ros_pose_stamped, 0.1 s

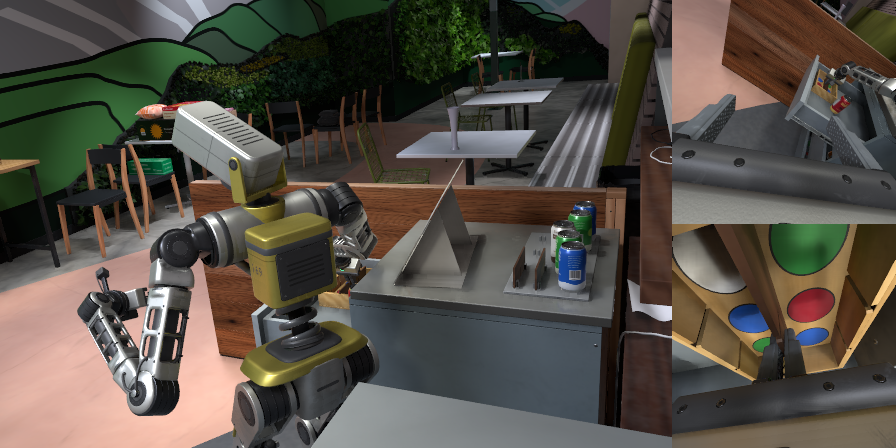R 523 -551 52, 25 -43 -87, 86 50 0, 4. L 337 230 321, 60 -73 -33, -69 -68 25, 110. Base. Camera -1189 594 950, 80 -51 -31, -56 -82 -10
right_pose: {position: {x: 0.5231, y: -0.5514, z: 0.0518}, orientation: {x: 0.481, y: 0.837, z: -0.130, w: 0.224}}
right_gripper: {position: 0.0041}
left_pose: {position: {x: 0.3369, y: 0.2298, z: 0.3215}, orientation: {x: 0.776, y: -0.246, z: 0.487, w: 0.316}}
left_gripper: {position: 0.1100}
base: {forward: 0.0000, left: 0.0000, turn_left: 0.000}

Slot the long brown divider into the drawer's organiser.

right_pose: {position: {x: 0.5231, y: -0.5514, z: 0.0509}, orientation: {x: 0.481, y: 0.837, z: -0.130, w: 0.224}}
right_gripper: {position: 0.0000}
